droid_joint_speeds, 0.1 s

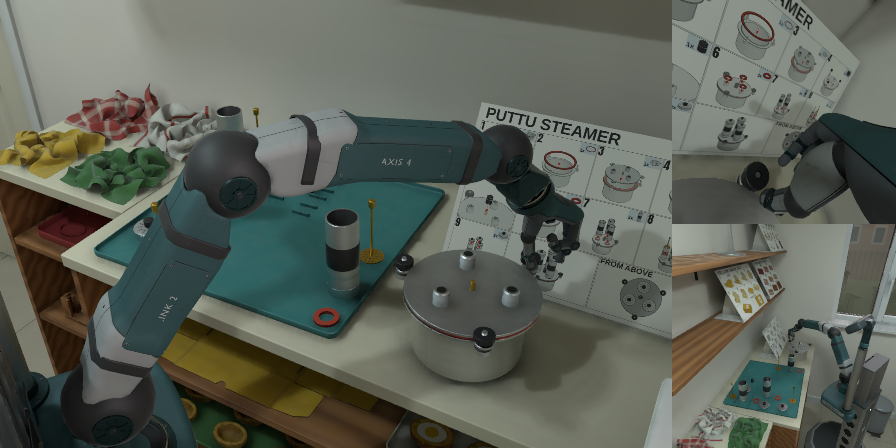R joints 6 27 77 40 0, 709 -49 140, -1 0 -100, 99 -10 -1, 20, tips 15 22 125, 15 71 126, 6 43 74. Torso joints 474. Base. Camera 60 -690 781, 35 75 -56, 90 -43 -2

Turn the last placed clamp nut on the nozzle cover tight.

[-0.07, -0.06, 0.11, -0.05, 0.05, 0.79, 0.000, 0.000, 0.000, 0.000, 0.000, 0.000, 0.000, 0.000, 0.000, 0.000, 0.000, 0.000, 0.00]
